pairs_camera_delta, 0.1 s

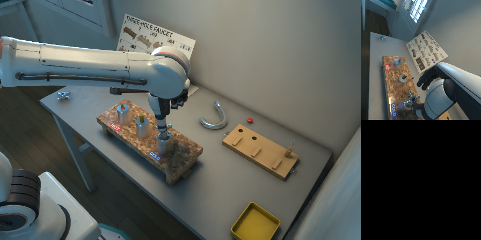R -54 -6 806, 0 71 70, -3 -70 71, 52, tips 21 30 176, 34 103 178, 9 103 178, -14 57 94, -30 55 84. Base. Camera 777, -1 -71 -70

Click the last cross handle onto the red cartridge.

position x=-16 y=-16 z=+2 rotation rx=-0.2 ry=+2.1 rz=+1.9 grip=+1 thumb thumb_x=+0 thumb_y=+0 thumb_z=+0 index index_x=+0 index_y=+0 index_z=+0 middle middle_x=+0 middle_y=+0 middle_z=+0 ring ring_x=+0 ring_y=+0 ring_z=+0 little little_x=+0 little_y=+0 little_z=+0 | base forward=+0 left=+0 turn_left=+0.0
